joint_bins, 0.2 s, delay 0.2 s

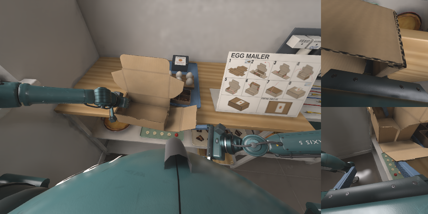R joints 94 58 -144 128 -60 -8 -73, 324 -104 885, 24 78 -58, 97 -16 18, 110. L joints 83 56 -115 109 -142 46 -107, 514 245 868, 57 -7 -82, 13 99 0, 9. Torso joints 433. Base. Head 6 50. Camera 105 8 1357, 64 7 -77, 10 -99 0

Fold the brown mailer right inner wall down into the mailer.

134 108 137 128 155 122 122 255 128 128 128 128 128 128 128 0 128 128 128 128 128 128
